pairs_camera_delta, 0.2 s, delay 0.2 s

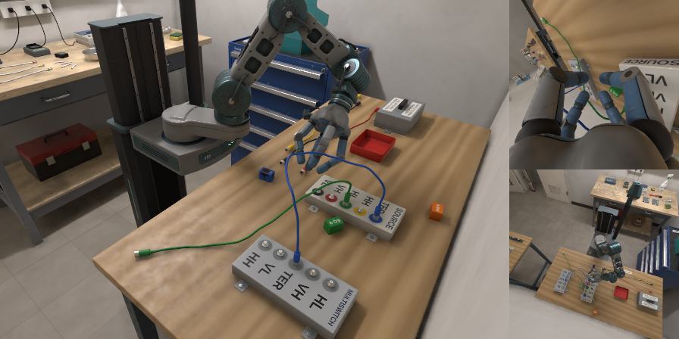R 147 -17 819, -45 88 -13, 89 45 -6, 33, tips 0 -26 158, 26 0 157, 0 26 158, -26 0 157. Base. Camera 583, 2 -81 -58

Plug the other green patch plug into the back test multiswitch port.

position x=-127 y=+13 z=-23 rotation rx=-11.4 ry=+29.2 rz=+6.8 grip=+1 thumb thumb_x=+0 thumb_y=+0 thumb_z=+0 index index_x=+0 index_y=+0 index_z=+0 middle middle_x=+0 middle_y=+0 middle_z=+0 ring ring_x=+0 ring_y=+0 ring_z=+0 | base forward=+0 left=+0 turn_left=+0.0
